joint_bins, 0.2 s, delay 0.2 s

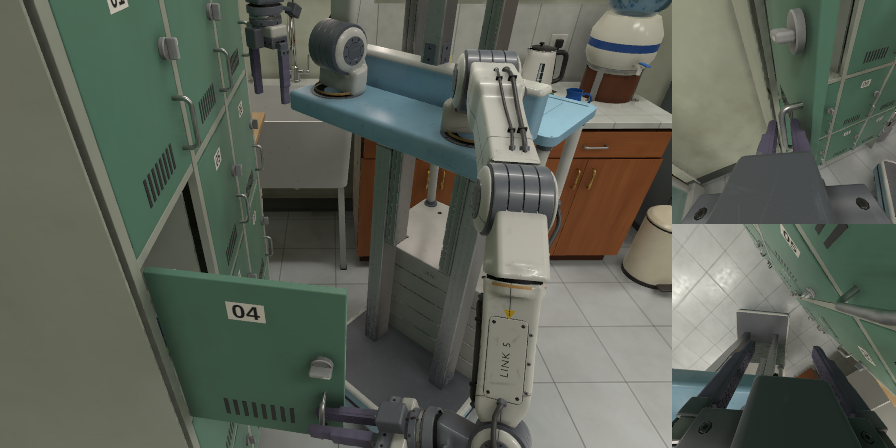R joints 5 -18 145 0 53 -5, 467 -202 1260, 0 0 -100, 0 -100 0, 80. L joints 36 92 52 -111 -80 35, 799 288 976, 40 -85 -34, -91 -42 -1, 17. Torso joints 926. Camera 1033 545 1571, -58 -57 -58, -70 71 0

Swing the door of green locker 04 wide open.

128 128 128 128 128 128 255 130 127 128 126 126 128 72 128
